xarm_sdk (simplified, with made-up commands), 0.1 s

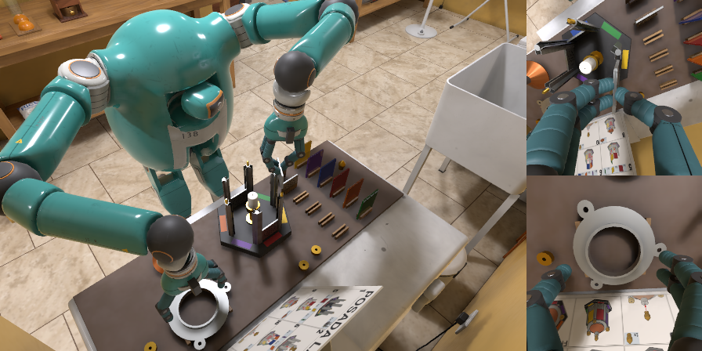R 536 -286 88, -1 1 -100, 0 100 1, 104, tips 0 -61 145, 12 60 147, -12 60 147. L 463 14 225, -3 -7 -100, 51 85 -7, 0, tips 0 8 144, 12 -7 146, -12 -6 146. Base. Camera 847 -362 777, -51 44 -74, 65 76 0
right.set_servo_cartesian([535.6, -286.3, 87.6, 179.3, -0.5, 179.9])
right.set_gripper_position(700)
right.move_thumb(0.0, -60.9, 145.4)
right.move_index(11.5, 60.1, 146.9)
right.move_middle(-11.5, 59.9, 146.5)
left.set_servo_cartesian([463.4, 13.9, 225.3, -175.7, 0.5, 149.0])
left.set_gripper_position(0)
left.move_thumb(0.0, 8.0, 144.4)
left.move_index(11.5, -6.6, 145.9)
left.move_middle(-11.5, -6.3, 146.5)
base.move(0.0, 0.0, 0.0)

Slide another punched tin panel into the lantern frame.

right.set_servo_cartesian([535.3, -286.2, 87.3, 179.3, -0.5, 179.9])
right.set_gripper_position(703)
right.move_thumb(0.0, -61.4, 146.1)
right.move_index(11.5, 60.5, 146.8)
right.move_middle(-11.5, 59.6, 147.2)
left.set_servo_cartesian([461.6, 15.0, 209.3, -174.5, 1.4, 148.9])
left.set_gripper_position(2)
left.move_thumb(0.0, -18.9, 127.2)
left.move_index(11.5, 15.4, 133.9)
left.move_middle(-11.5, 16.8, 132.8)
base.move(-0.1, 0.0, 0.0)
